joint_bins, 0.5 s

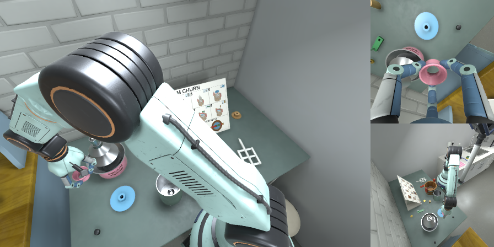R joints -34 33 93 -3 50 -46, 443 306 237, 0 1 -100, 13 99 1, 34, tips 0 -23 145, 22 13 146, -23 13 146. Torso joints 316. Base. Camera 29 162 804, 50 -40 -77, -62 -79 0

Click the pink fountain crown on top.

159 137 72 132 173 93 35 128 127 129 127 128 128 128 128 128 128 128 128 128
